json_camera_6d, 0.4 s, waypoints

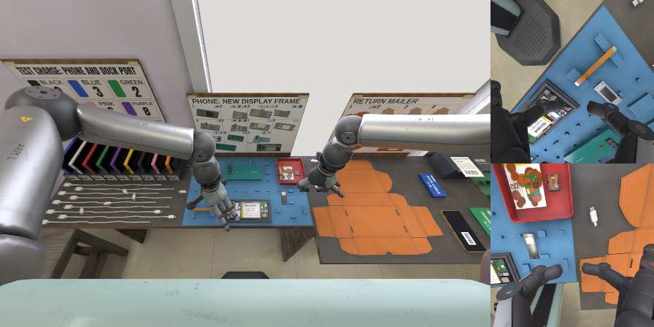R 258 105 720, -1 58 81, 100 1 0, 27, tips 0 -23 129, 23 102 129, 0 21 131, -23 103 129. L -108 154 710, 0 59 80, -63 -62 46, 30, tips 0 30 129, 23 -102 129, 0 -18 131, -23 -101 130. Base. Head 0 54. Camera 723, 0 -59 -81
{"right": {"position": [0.258, 0.105, 0.720], "rotation": [0.012, -0.814, 0.581, 1.000, 0.015, 0.000], "gripper": 0.027, "thumb": [0.000, -0.023, 0.129], "index": [0.023, 0.102, 0.129], "middle": [0.000, 0.021, 0.131], "ring": [-0.023, 0.103, 0.129]}, "left": {"position": [-0.108, 0.154, 0.710], "rotation": [-0.777, 0.507, -0.372, -0.629, -0.625, 0.463], "gripper": 0.030, "thumb": [0.000, 0.030, 0.129], "index": [0.023, -0.102, 0.129], "middle": [0.000, -0.018, 0.131], "ring": [-0.023, -0.101, 0.130]}, "base": [0.000, 0.000, 0.000], "head": [0.000, 0.941]}

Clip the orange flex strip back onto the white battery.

{"right": {"position": [0.258, 0.105, 0.720], "rotation": [0.012, -0.814, 0.581, 1.000, 0.015, -0.001], "gripper": 0.027, "thumb": [0.000, -0.023, 0.129], "index": [0.023, 0.102, 0.130], "middle": [0.000, 0.021, 0.131], "ring": [-0.023, 0.103, 0.129]}, "left": {"position": [-0.156, 0.157, 0.713], "rotation": [-0.936, 0.282, -0.209, -0.351, -0.753, 0.557], "gripper": 0.018, "thumb": [0.000, 0.020, 0.129], "index": [0.023, -0.102, 0.129], "middle": [0.000, -0.014, 0.131], "ring": [-0.023, -0.102, 0.129]}, "base": [0.000, 0.000, 0.000], "head": [0.002, 0.941]}
